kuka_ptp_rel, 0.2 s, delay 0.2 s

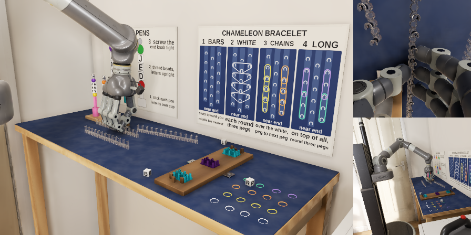R joints -47 60 -57 106 48 69 126, 580 69 29, -4 10 -99, -99 13 5, 4, tips 0 -14 176, 30 11 178, 0 13 178, -30 11 178. Torso joints 762. Base. Camera -156 -706 336, 78 57 -26, 59 -81 0

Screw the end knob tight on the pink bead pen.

PTP_REL {A1 -0.65, A2 -0.47, A3 -0.02, A4 1.32, A5 0.49, A6 -0.65, A7 -0.29}
GRIP(0.0)
